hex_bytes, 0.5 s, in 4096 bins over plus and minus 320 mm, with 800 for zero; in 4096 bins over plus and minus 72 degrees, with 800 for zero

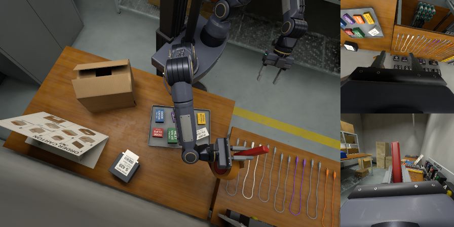R 346 735 98, 99 -13 -3, -5 -17 -98, 22. L 492 768 438, -13 82 -56, 98 0 -22, 64. Base. Camera 1937, 6 94 33, 100 -6 0

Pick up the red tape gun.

AFC7329AA77CA417BAFFF8008008008008008006AA800800800
